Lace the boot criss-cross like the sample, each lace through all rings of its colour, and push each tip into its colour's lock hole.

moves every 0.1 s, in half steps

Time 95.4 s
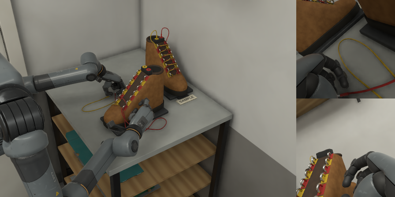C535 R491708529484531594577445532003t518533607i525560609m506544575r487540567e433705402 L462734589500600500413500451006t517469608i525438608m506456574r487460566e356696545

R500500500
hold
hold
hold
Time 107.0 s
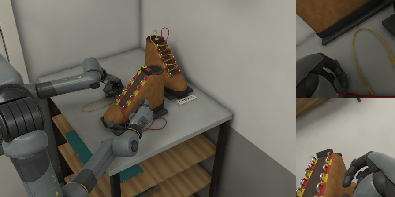C535 R491709529484531594577445532003t518533607i525560609m506544575r487540567e433705402 L460736590500600500435500424006t517470607i525438609m506456575r487460567e360700538

L501500506499496502500i500499500
L501502504
L500504500t500497500i500504500
Lt500496500
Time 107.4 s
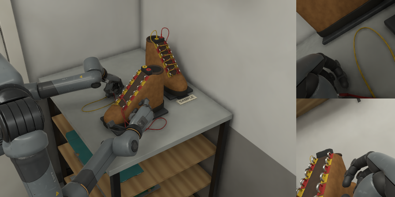C535 R491708529484531594577445532003t518533607i525560609m506544575r487540567e433705402 L461736591500600500437500423004t517468607i525440609m506456575r487460567e361700539

Lt500496500i500504500
Lt500497500i500504500
Lt500498500i500504500
Lt500498501i500504501
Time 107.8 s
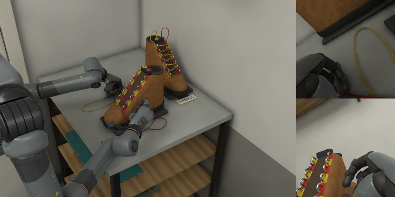C535 R491709529484531594577445532003t518533607i525560609m506544575r487540567e433705402 L461736590500600500437500423000t518465607i525445608m506456575r487460567e361700539

Lt500497501i500504501
Lt500497500i500504500
Lt500496500
L499502502t500499499i500502499
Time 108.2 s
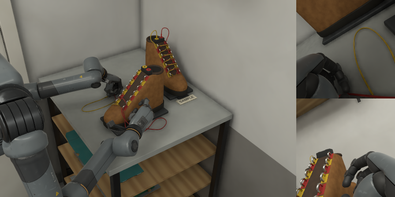C535 R491709529484531594577445532003t518533607i525560609m506544575r487540567e433705402 L461736590500600500437500423000t517463608i524448609m506456575r487460567e361700539

Lt501496498i500505497m500500498r500499498
Lt501493497i499507496m500500497r500500497
L500502500t501493497m500500497r500500497
Lm500500497r500500497
